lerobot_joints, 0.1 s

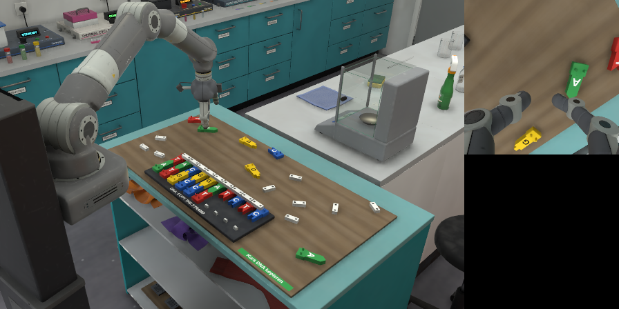R joints -19 62 -6 63 -10 61 -41, 750 190 100, 4 1 -100, 81 59 4, 30, tips 0 -28 176, 30 125 157, 0 25 178, -30 124 157. Torso joints 881. Base. Camera -447 -903 945, 66 53 -53, 63 -78 0
{"j1.pos": -18.7, "j2.pos": 62.2, "j3.pos": -6.2, "j4.pos": 63.4, "j5.pos": -9.6, "j6.pos": 61.3, "j7.pos": -40.5, "grip.pos": 19, "thumb_x.pos": 0.0, "thumb_y.pos": -27.6, "thumb_z.pos": 175.8, "index_x.pos": 30.3, "index_y.pos": 124.8, "index_z.pos": 156.9, "middle_x.pos": 0.0, "middle_y.pos": 25.3, "middle_z.pos": 178.1, "ring_x.pos": -30.3, "ring_y.pos": 124.4, "ring_z.pos": 156.9, "t1.pos": 880.8, "forward.pos": 0.0, "left.pos": 0.0, "turn_left.pos": 0.0}

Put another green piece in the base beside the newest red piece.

{"j1.pos": -19.5, "j2.pos": 68.7, "j3.pos": -7.1, "j4.pos": 50.9, "j5.pos": -10.1, "j6.pos": 67.6, "j7.pos": -37.6, "grip.pos": 20, "thumb_x.pos": 0.0, "thumb_y.pos": -27.7, "thumb_z.pos": 175.8, "index_x.pos": 30.3, "index_y.pos": 124.9, "index_z.pos": 157.2, "middle_x.pos": 0.0, "middle_y.pos": 24.7, "middle_z.pos": 178.1, "ring_x.pos": -30.3, "ring_y.pos": 123.7, "ring_z.pos": 157.7, "t1.pos": 880.8, "forward.pos": -0.2, "left.pos": 0.0, "turn_left.pos": 0.0}
